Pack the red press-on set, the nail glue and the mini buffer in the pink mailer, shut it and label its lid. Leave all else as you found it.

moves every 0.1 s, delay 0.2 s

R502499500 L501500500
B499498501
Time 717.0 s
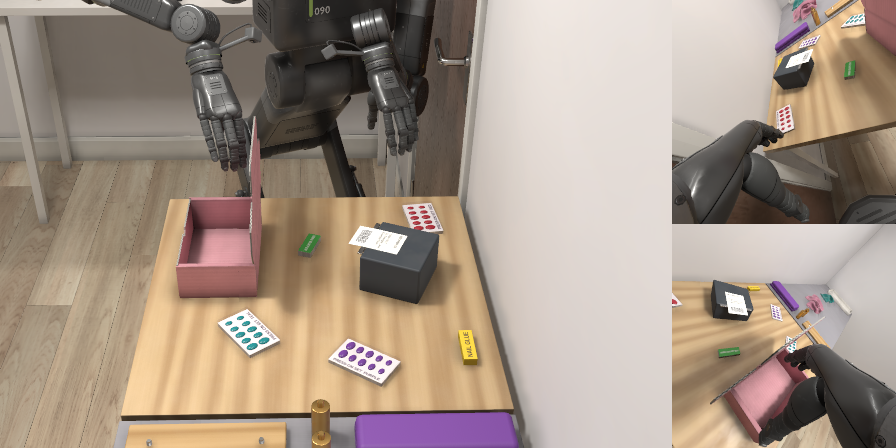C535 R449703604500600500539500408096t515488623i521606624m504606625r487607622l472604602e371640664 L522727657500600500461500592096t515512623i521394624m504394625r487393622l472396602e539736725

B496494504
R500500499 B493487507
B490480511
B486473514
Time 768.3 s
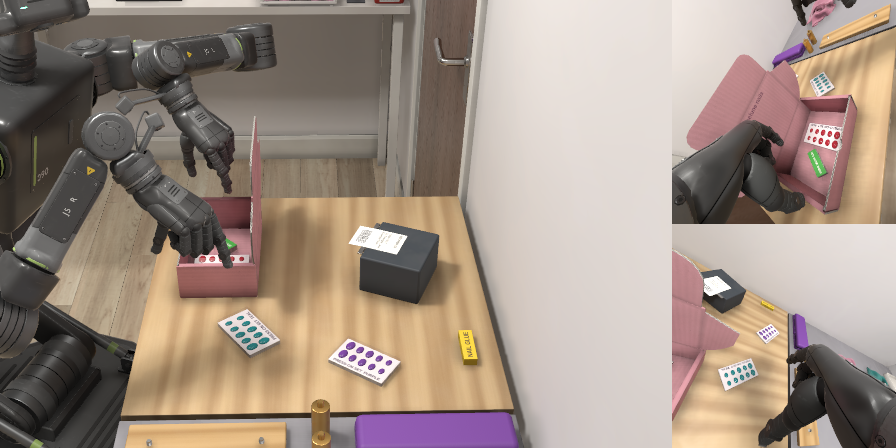C535 R441704523500600500595500468072t515488623i516605624m506544575r490540566l479539559e375708491 L439711602507600505421502561052t515499624i515408626m506457574r490460566l478460559e453681683

L526472552493494494500e475502567
L540488548496492496500e477516558
L551501537501487499500e485515534
L558509528503484504500
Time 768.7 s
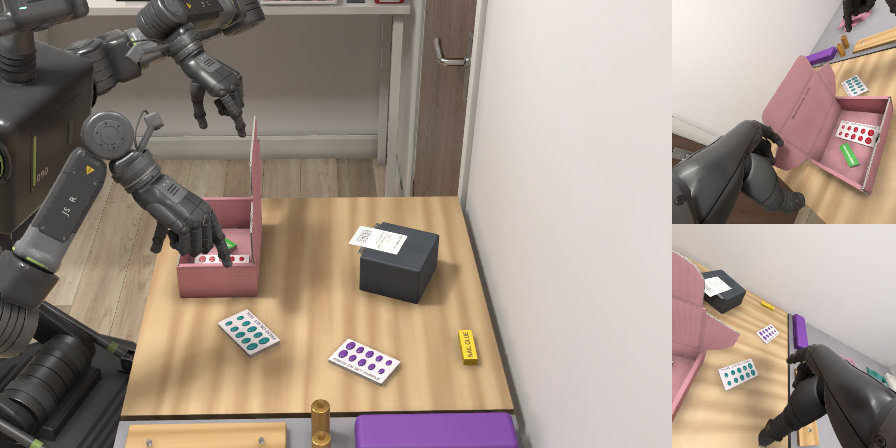C535 R441704524500600500595500468072t515488623i516605624m506544575r490540566l479539559e375708491 L449699621513599498415512552052t515499624i515408626m506457574r490460566l479461559e444678708

L560514526503484508500
L555511529501488509500
L543506532498493507500
L526502526496497504500
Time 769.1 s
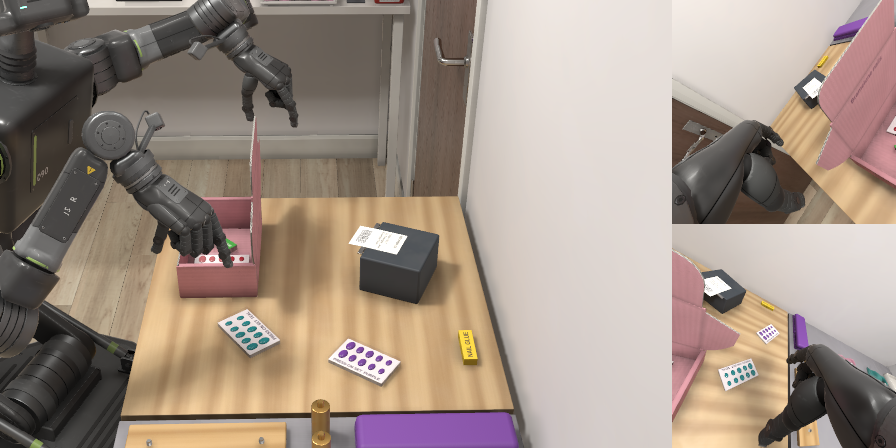C535 R441704523500600500595500468072t515488623i516605624m506544575r490540566l479539559e375708491 L474704634502600503406501533052t515499624i515408626m506457574r490460566l479461559e441683714

L511500513
hold
hold
hold
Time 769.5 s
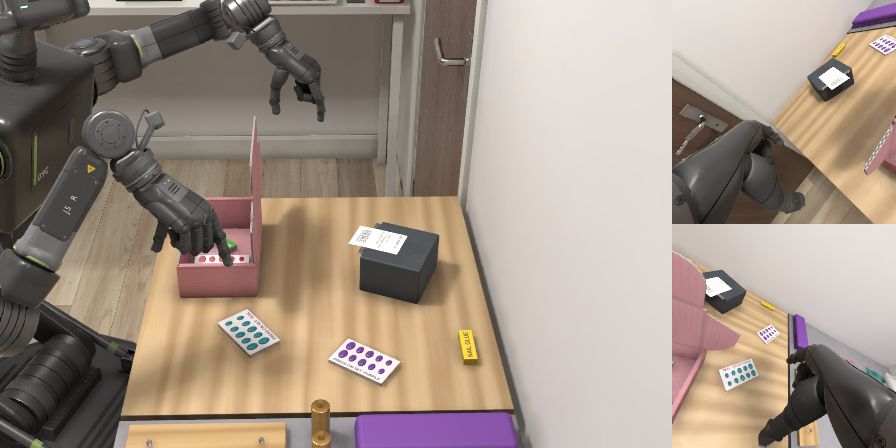C535 R441704524500600500595500468072t515488623i516605624m506544575r490540566l479539559e375708491 L479704639500600499405500531052t515499624i515408626m506457574r490460566l479461559e438686718

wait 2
L498499499
hold
L498499499
hold
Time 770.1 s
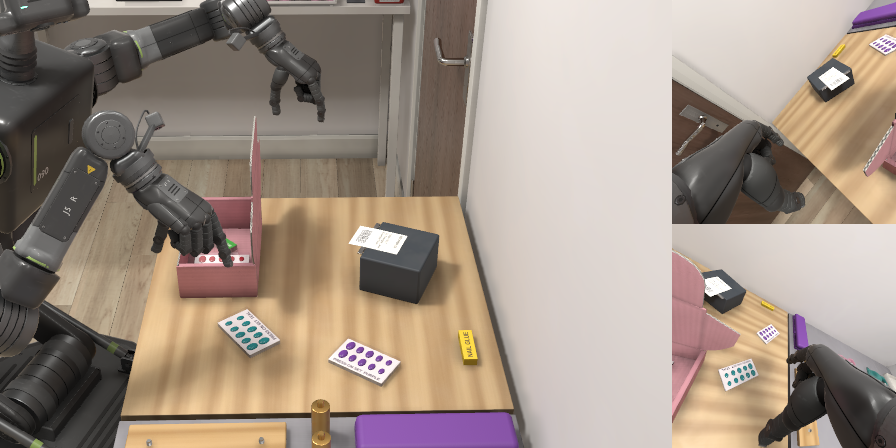C535 R441704524500600500595500468072t515488623i516605624m506544575r490540566l479539559e375708491 L479704639500600500405500531052t515499624i515408626m506457574r490460566l479461559e438686718

hold
hold
B502496503
B506487512
B512475525
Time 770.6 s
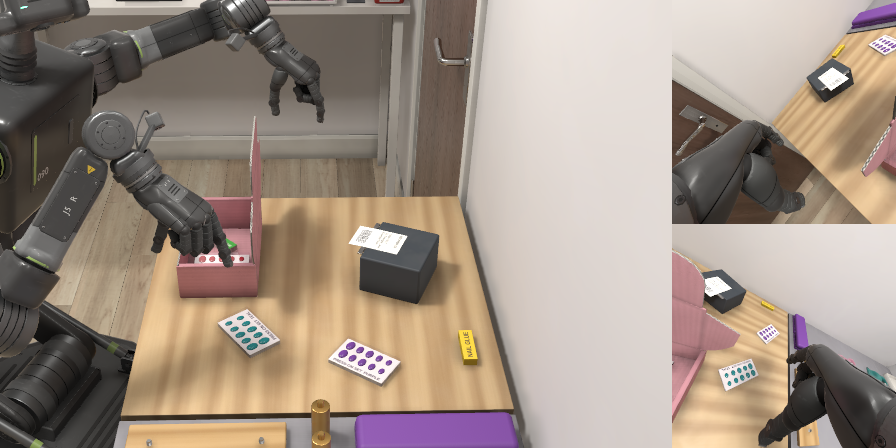C535 R441704524500600500595500468072t515488623i516605624m506544575r490540566l479539559e375708491 L479704639500600499405500531052t515499624i515408626m506457574r490460566l479461559e438686718

B518464536
B523455544
B527448550
B529445554
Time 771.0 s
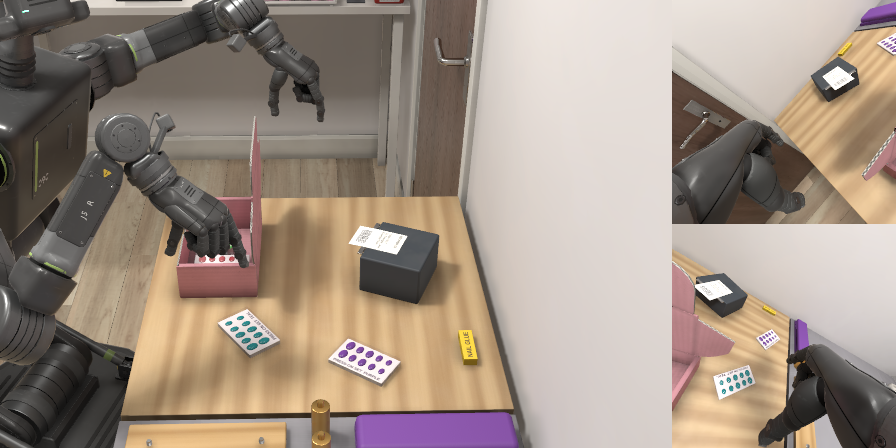C535 R451704519500600500597500476072t515488623i516605624m506544575r490540566l479539559e390708479 L479704637500600500403500523052t515499624i515408626m506457574r490460566l479461559e431685711

B528446554
B526449551
B523455544
B518464535
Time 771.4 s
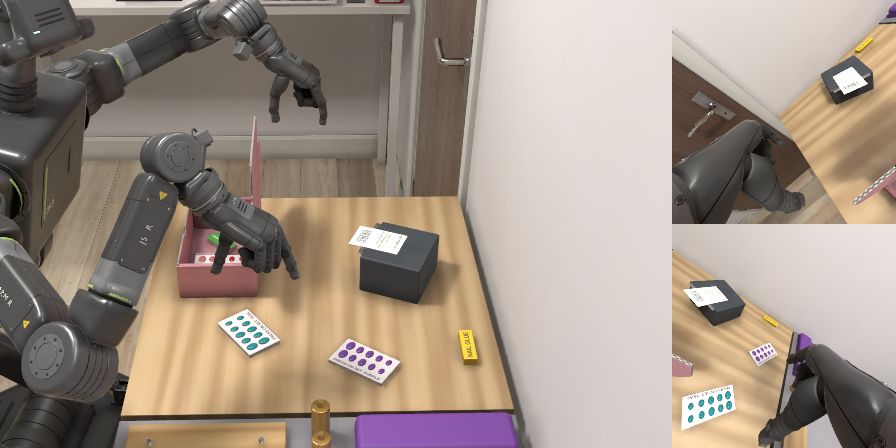C535 R471704512500600500600500492072t515488623i516605624m506544575r490540566l479539559e417708463 L480704633500600500400500508052t515499624i515408626m506457574r490460566l479461559e420686699

B513475525
B506488513
hold
hold
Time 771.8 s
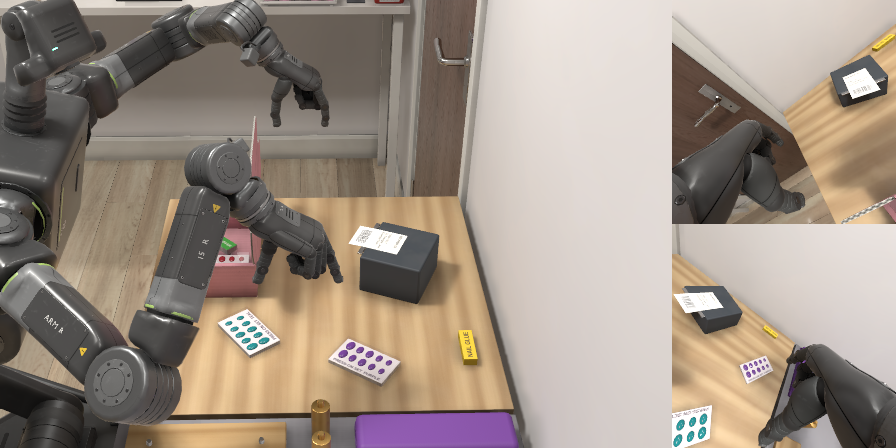C535 R484704509500600501600500501072t515488623i516605624m506544575r490540566l479539559e432707458 L481704630500600500400500498052t515499624i515408626m506457574r490460566l479461559e415686693

hold
hold
hold
hold
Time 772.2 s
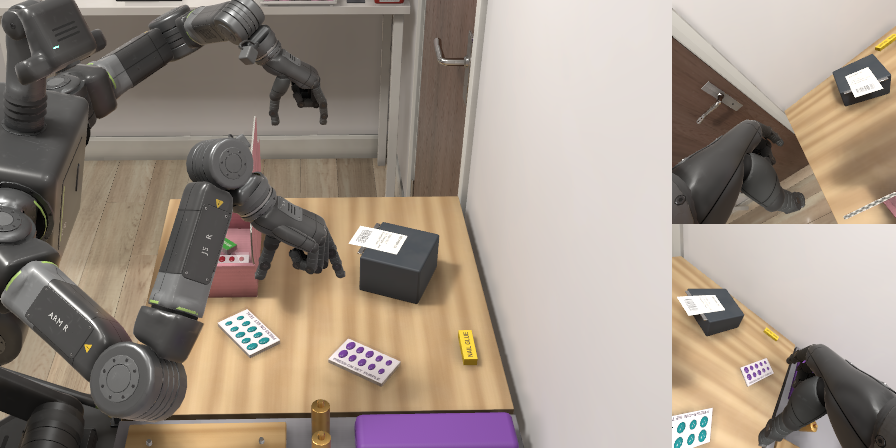C535 R483704511500600500600500502072t515488623i516605624m506544575r490540566l479539559e431708458 L480704632500600500400500498052t515499624i515408626m506457574r490460566l479461559e415685693

hold
R501499501i499497501
R514505503499500500500t500506501i499489501e501495500
R529511506t500511501i500484501e503488501
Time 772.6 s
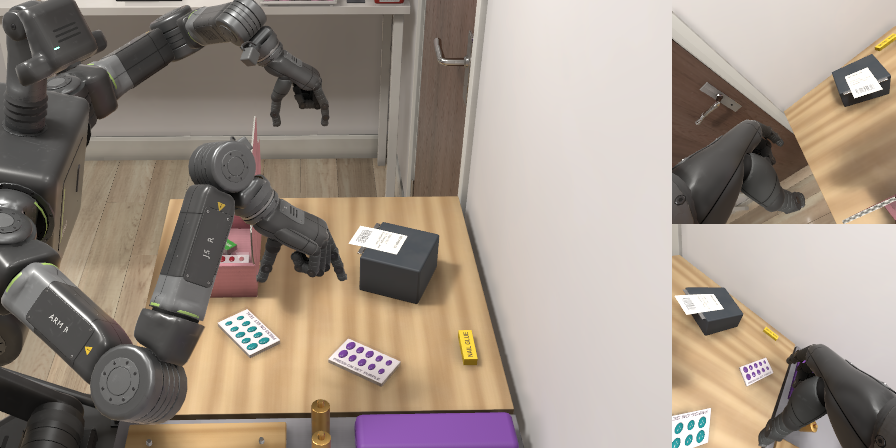C535 R483704511500600500600500501072t515488623i515605624m506544575r490540566l479539559e431708458 L480704631500600500400500498052t515499624i515408626m506457574r490460566l479461559e415686693

R544516508498500500500t500512501i500487500e508489507
R553519509t500513500i500489500e516496517
R557521511498500499500t500513500i500487500
R557522511498501499500t500513500i500487500
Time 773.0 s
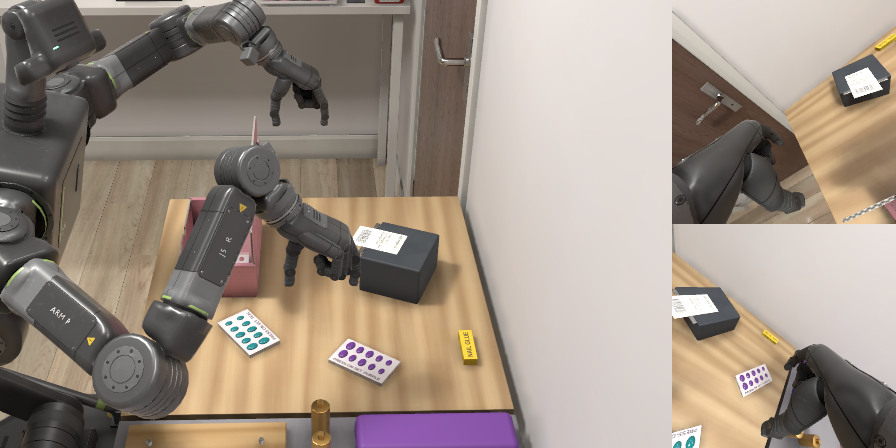C535 R500710513499600498600501502049t515501624i515587625m506544575r490540566l479539559e435704461 L480704631500600500400500498052t515499624i515408626m506457574r490460566l479461559e415685693

R557521511497501499500t500512500i500495500
R557520511t499500500
R558521511498500498500t500508500i501490499m500500499r500500499l500500499
R556523511497500498500t500499500i500498500m500499500r499500500l500500501
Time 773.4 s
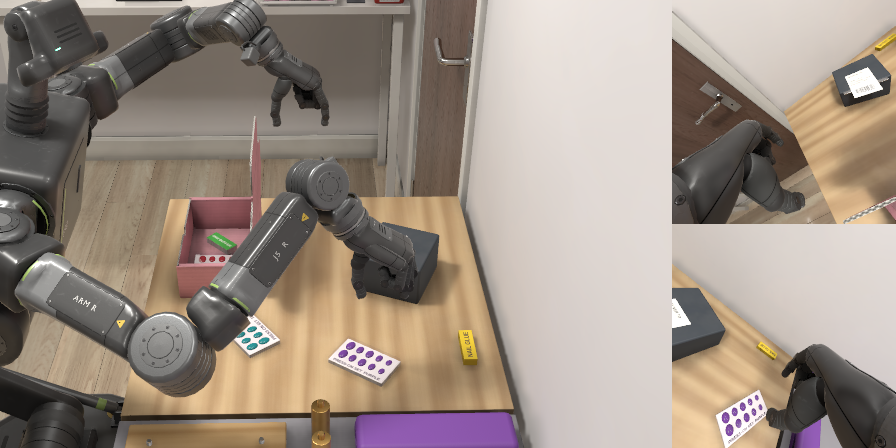C535 R523719517499600495600501501031t515515624i515577625m506544575r490540566l479539559e444705474 L480704631500600500400500498052t515499624i515408626m506457574r490460566l479461559e415686693

R553527510t501504500r500500501l500500501
R546531509498500499500t500502500r500500501
R529531505
R513526502m500501500
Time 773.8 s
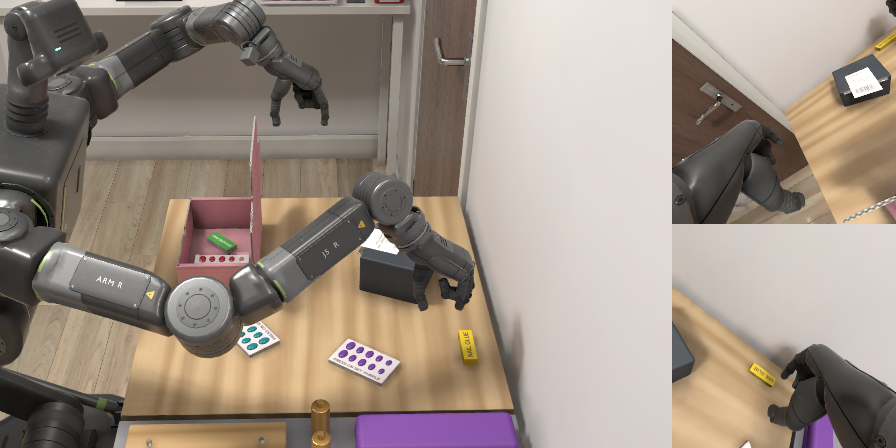C535 R543729521499600492600501501027t515517624i515574625m506543574r490540566l479539560e452702493 L480704632500600500400500498052t515499624i515408626m506457574r490460566l479461559e415686693

R503515499
R500506499
R499500499
hold
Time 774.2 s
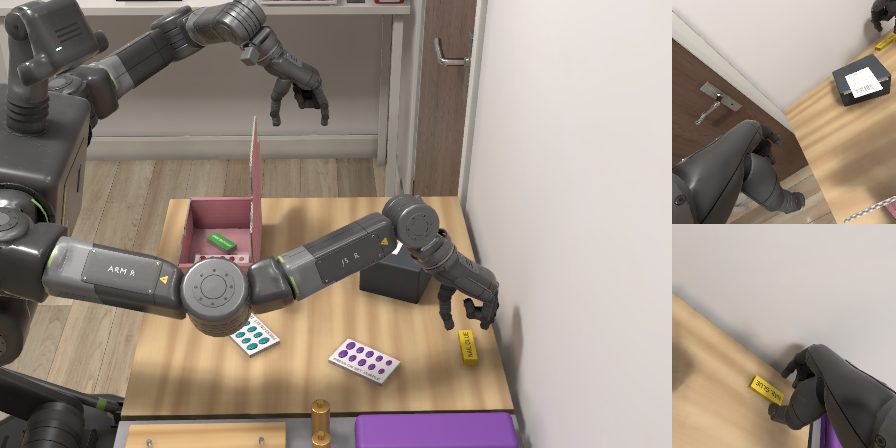C535 R549738522500600492600500501026t515519625i515575625m506544574r490540567l479539560e452704497 L480704632500600500400500498052t515499624i515408626m506457574r490460566l479461559e415686693

hold
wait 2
R498499498
R498498497
hold
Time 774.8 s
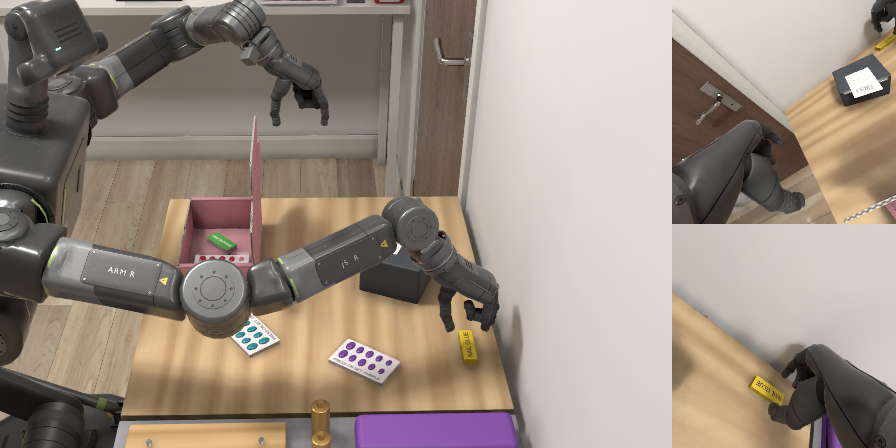C535 R549738522500600491600500501026t515519625i515575625m506544574r490540567l479539560e452705497 L480704632500600500400500498052t515499624i515408626m506457574r490460566l479461559e415686693

hold
hold
R499509499
R499519499
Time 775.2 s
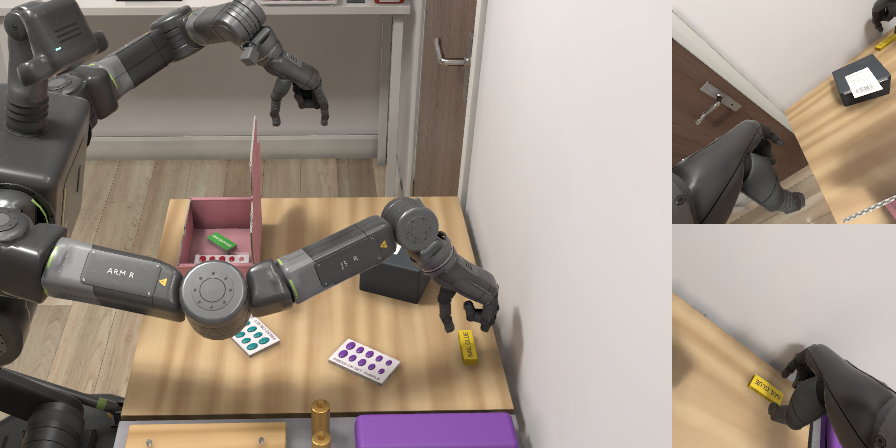C535 R549738521500600492600500501026t515519625i515575625m506544574r490540567l479539560e452705496 L480704632500600500400500498052t515499624i515408626m506457574r490460566l479461559e415686693

R499524499
R499519499
R499511499
hold
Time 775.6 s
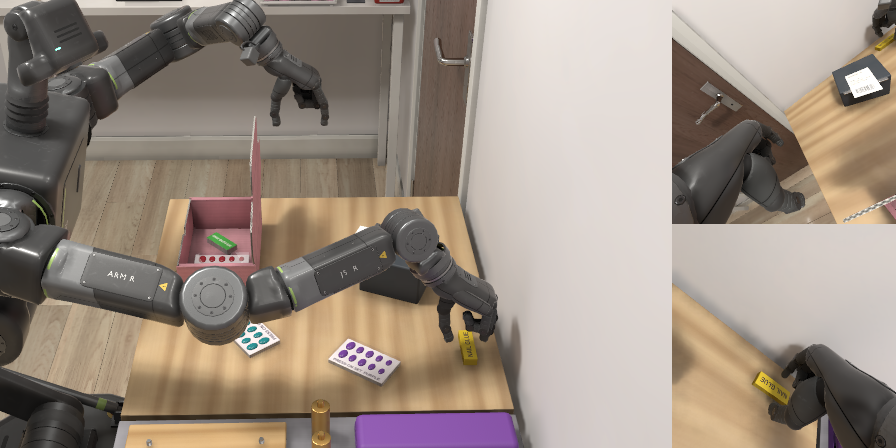C535 R549746521500600491600500501026t515519625i515575625m506544574r490540567l479539560e452709496 L480704632500600500400500498052t515499624i515408626m506457574r490460566l479461559e415686693

hold
hold
R499500500t500505500i500495500
hold
R498501500t500505500i500495500
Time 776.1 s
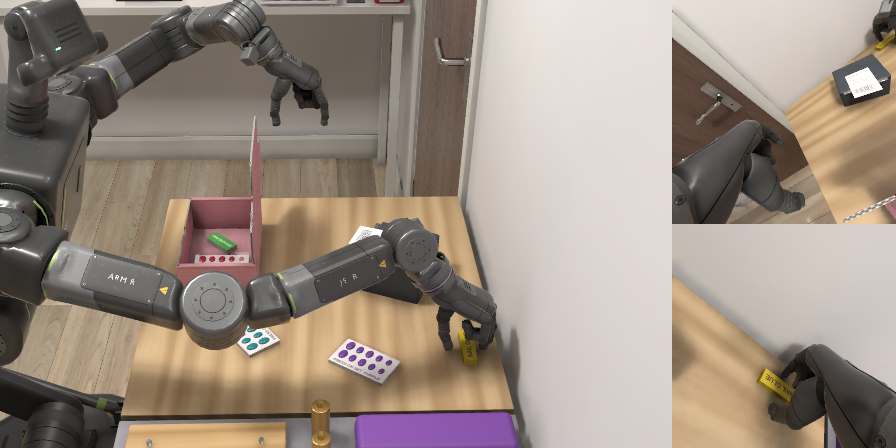C535 R549747521500600492600500501024t515520625i515574625m506544574r490540567l479539560e451709496 L480704632500600500400500498052t515499624i515408626m506457574r490460566l479461559e415686693

Rt500505500i500495500
Rt500504500i500495500
R499499499t500505500i500495500
Rt500505500i500495500
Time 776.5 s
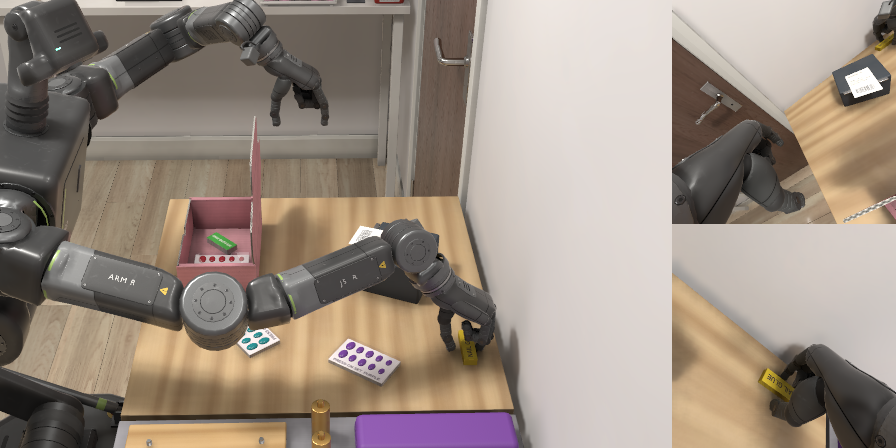C535 R549748521500600491600500501016t515525625i515568625m506544574r490540567l479539560e451710496 L480704632500600500400500498052t515499624i515408626m506457574r490460566l479461559e415686693

Rt500505500i500495500
Rt500505500i500495500
Rt500504499i500496499m500500499r500500499l500500499
Rt500509497i501491497m500500497r500500497l500500497
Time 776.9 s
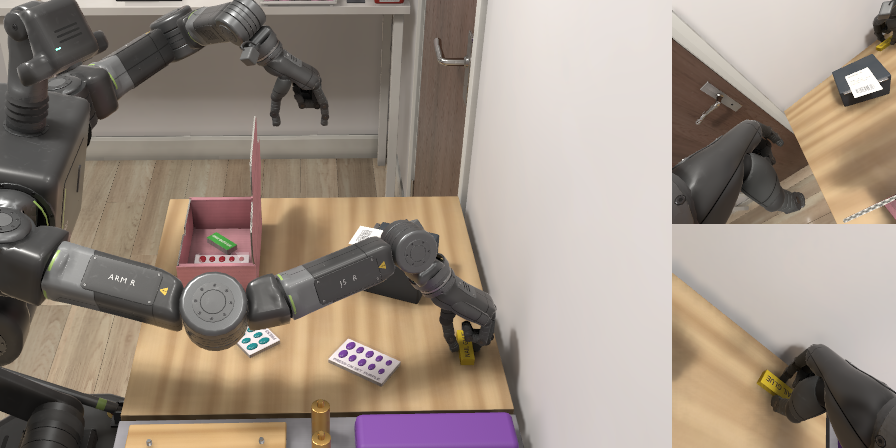C535 R549748521500600492600500501009t515530625i515564626m506544574r490540567l479539560e451710496 L480704632500600500400500498052t515499624i515408626m506457574r490460566l479461559e415686693

R499494499t501513495i502487495l501500497
R499485500i502488496m500500497r500500497
R489477501500500500500t501514496i502487496m500500497r500500497l501501497
R472473502501500502500m500500497r500500497
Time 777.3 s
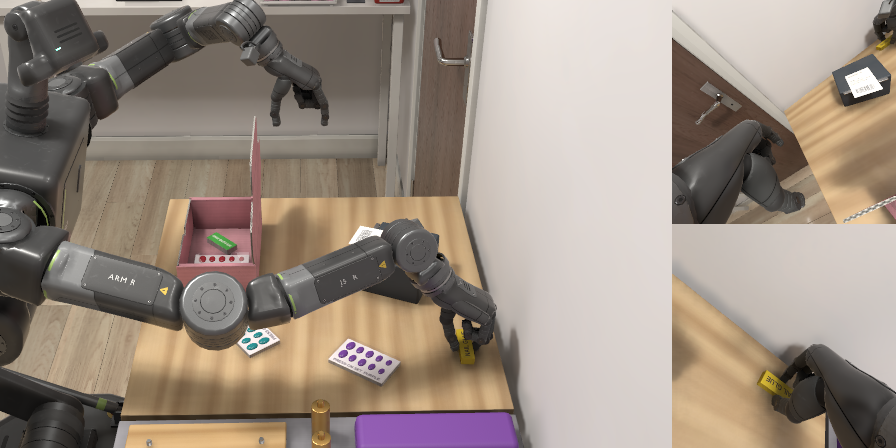C535 R549746521500600491600500501008t515531624i515562625m506544572r490540564l479539557e452709496 L480704632500600500400500498052t515499624i515408626m506457574r490460566l479461559e415686693

R454476502502500505500m500500497r500500497l500500498e489504466
R442480503503499506500m500500497r500500497l500500498
R436486503503499507500
R434489503503499507500m500500497r500501497l500501498
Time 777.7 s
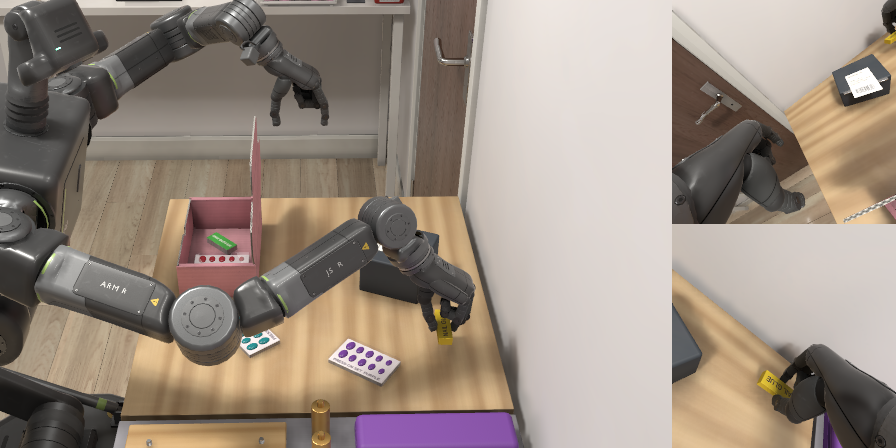C535 R533736523496600493600504501007t515531624i515562625m507544568r490540560l479540554e447710484 L480704632500600500400500498052t515499624i515408626m506457574r490460566l479461559e415685693

R434490504503499507500
R434490504503499507500m500500497l500501498e485505475
R434490503502500507500e485503477
R434490502502500507500m500501498r500501499l500501499e485493475
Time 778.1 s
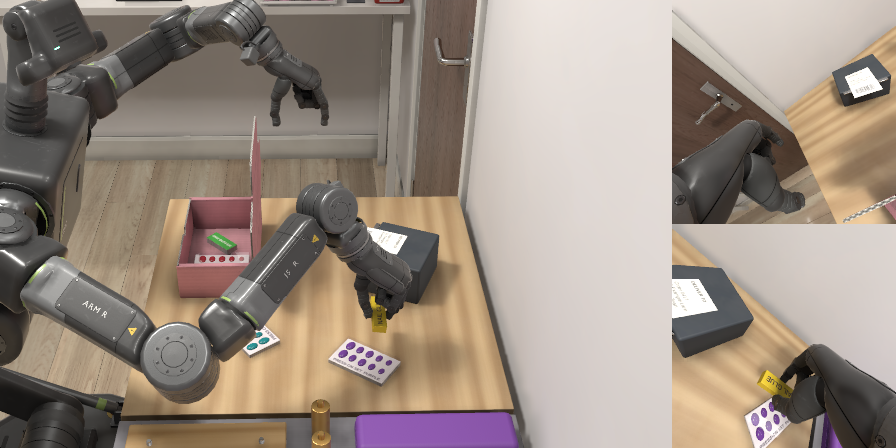C535 R507732525488599497599512503007t515531624i515562625m507544565r490541557l478541552e440715471 L480704632500600500400500498052t515499624i515408626m506457574r490460566l479461559e415686693

R434491503501499506500e484479470
R434491503500499505500e484470469
R433491503r499502499e485466474
R432491504499500503500e487466479
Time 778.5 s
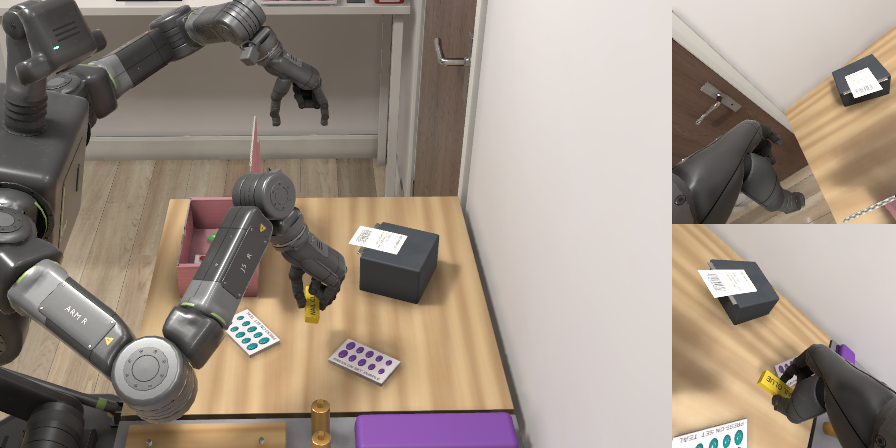C535 R477729526481598498598519504008t515531624i515562625m507545563r490542556l478542551e434708460 L480704631500600500400500498052t515499624i515408626m506457574r490460566l479461559e415685693

R434492509498500503500e493463489
R434494516496500502500e502456501
R443496528496499500500e515450520
R455499543496498497500e528444543
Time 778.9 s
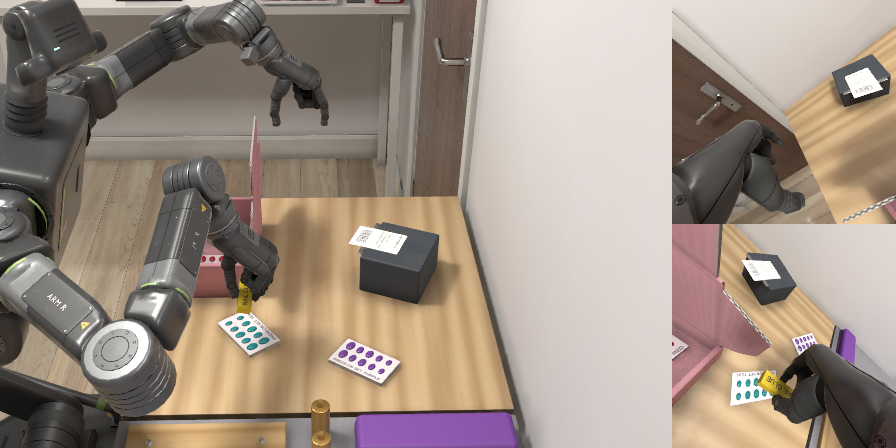C535 R451726531480598494598520503008t515531624i515562625m507545563r490543556l478542551e430693455 L480704631500600500400500498052t515499624i515408626m506457574r490460566l479461559e415685693

R470500556496495495500e534442563
R485500563498491493500e532457571
R495504565500488492500e528480571
R501512563502487491500e524499565
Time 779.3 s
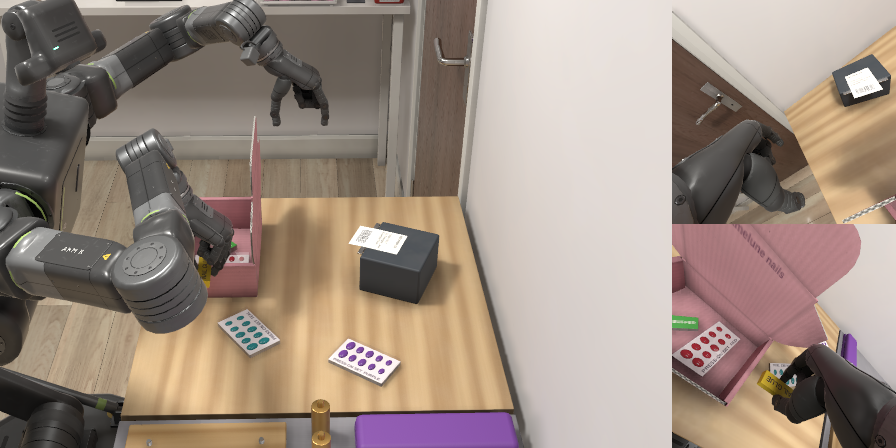C535 R441726554489599489599512511008t515531624i515562625m507545563r490543556l478542551e443672477 L480704632500600500400500498052t515499624i515408626m506457574r490460566l479461559e415685693

R503523554503488491500e518509556
R503535540503490493500
R502538524503494496500
R501530510502497498500
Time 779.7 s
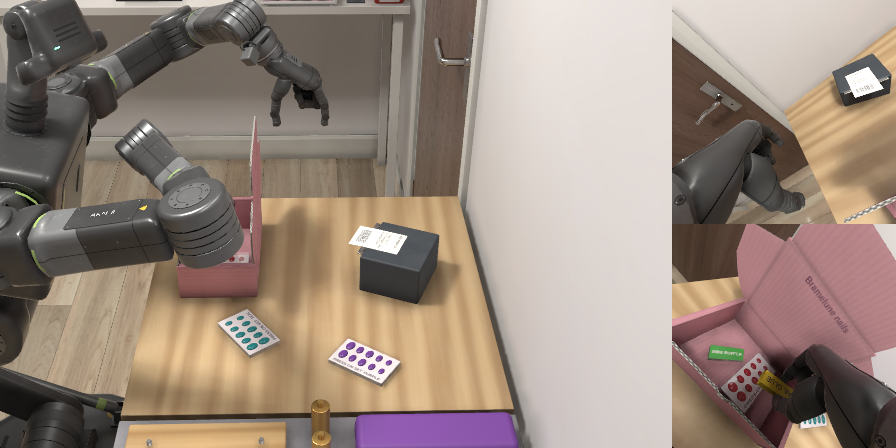C535 R443738574501599490596501526008t515531624i515562625m507545563r490543556l478542551e451674500 L480704632500600500400500498052t515499624i515408626m506457574r490460566l479461559e415686693

R500518502
R499508499
hold
R499500499
